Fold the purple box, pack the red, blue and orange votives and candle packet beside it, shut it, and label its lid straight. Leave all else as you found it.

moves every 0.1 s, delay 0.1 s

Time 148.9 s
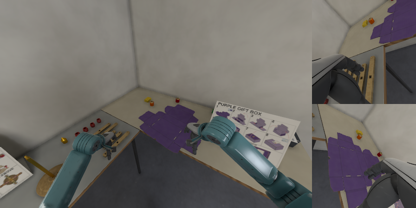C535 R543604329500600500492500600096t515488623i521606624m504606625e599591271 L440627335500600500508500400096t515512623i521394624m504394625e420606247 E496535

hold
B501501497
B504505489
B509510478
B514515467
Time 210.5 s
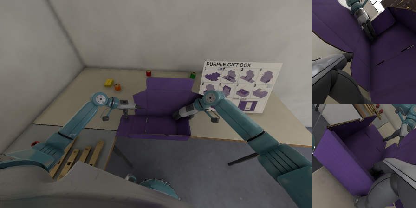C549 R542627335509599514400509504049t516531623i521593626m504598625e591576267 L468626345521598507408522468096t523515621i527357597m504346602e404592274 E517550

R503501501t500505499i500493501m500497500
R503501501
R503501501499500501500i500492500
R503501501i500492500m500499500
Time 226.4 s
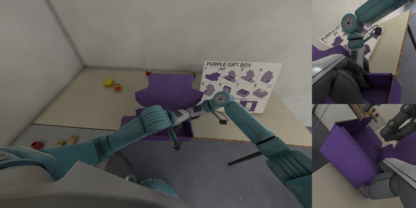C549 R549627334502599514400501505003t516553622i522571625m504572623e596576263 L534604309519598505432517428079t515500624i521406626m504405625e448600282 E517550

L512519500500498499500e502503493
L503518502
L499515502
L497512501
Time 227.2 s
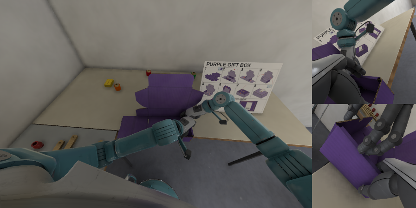C549 R550627334502599514400501505003t516553622i522571625m504572623e596577263 L538612309522597508434521428080t515500624i521406626m505404624e446602280 E517550

L495511504497508503500m498503503
L495511504497509503500
L495511504497508504500
L496511503496505504500t498500500m499504503
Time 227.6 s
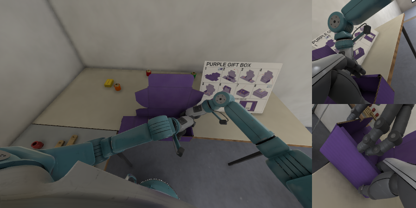C549 R550627334502599514400501505003t516553622i522571625m504572623e596577263 L537612309523597507426522437081t517501624i521406626m504404624e441600283 E517550

Lt496500500
hold
Lt495499500m499505502
Lt494499500m499505502
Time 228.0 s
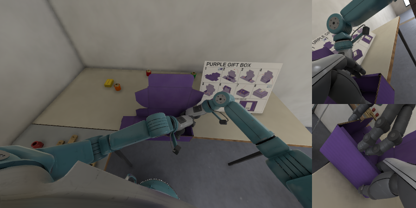C549 R550627334502599514400501505003t516553622i522571625m504572624e596577263 L536611310524597505423522440082t518502624i521406626m504404625e440599284 E517550

R499501500t502513493i499488497m500495498
R496501500t500499500i500499500m500499500 L498513502t494498500
R494501501i500501500m500501500
R493501501t500499500i500502500m500502500 Lt494498500m500506503
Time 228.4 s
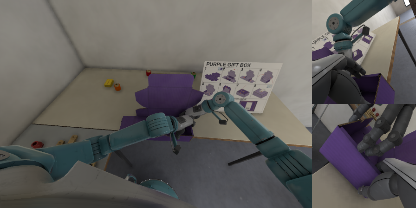C549 R549627334502599514400502505007t515549623i522571625m504572623e595577264 L536612310524597505423522440081t515501624i521406626m504405625e440600284 E517550

R492501501t501501499i500503500m500503500 L497513502
R491501501t501501499i500504500m500504500 L497514501m500505502
R493501501t501491499i500506500m500507501 Lt499499500m500503501
R495501501t501482498i500504500m500505501 Lt501495501i500502500m500502500
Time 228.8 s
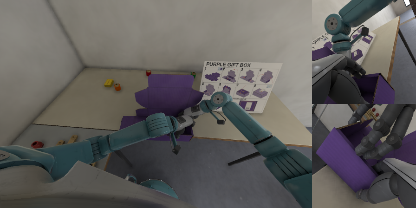C549 R547627334502599514400502505020t514541625i522576625m504577624e595577264 L536612310524597506423522440080t514501625i521406626m504405626e439600284 E517550

Rt501478498i500501500m500502501 Lt501490501i500505501m500504500
Rt501480498i499498500m500499501 Lt501488501i500507501
R500500502t500493501i499496500m500497501 Lt500490500i500505500
Rt500501501i500496500m500496500 Lt499493500
